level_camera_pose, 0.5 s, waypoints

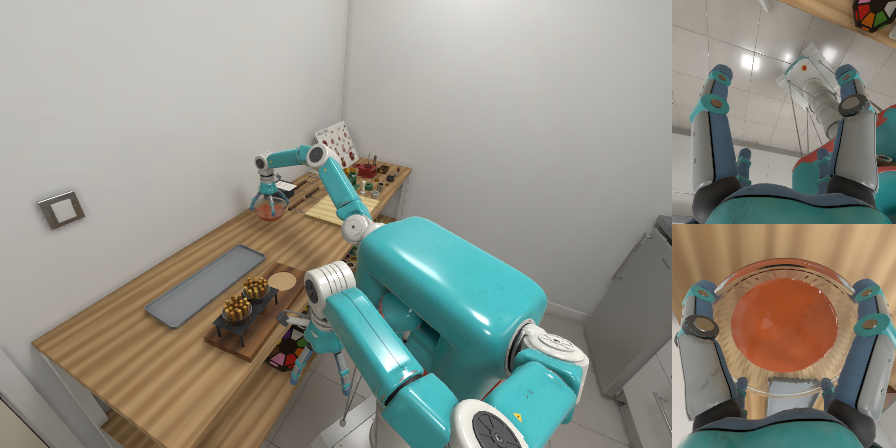R -261 664 1184, 1 100 1, 39 0 -92, 126, tips 0 -82 117, 84 0 116, 0 80 118, -79 0 118. L 10 571 378, 0 100 0, -58 0 81, 126, tips 0 73 123, 73 0 123, 0 -73 123, -73 0 123. Base. Camera 1638, 3 53 85, 100 -6 0
R435666546501600501539500408126t500500500i500500500m500500500r500500500 L503643345500600500442500581126t500500500i500500500m500500500r500500500 B500500500

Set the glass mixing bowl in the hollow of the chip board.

R440663520501600500539500408126t501537509i446497509m504454508r544496508 L503643344500600500442500581126
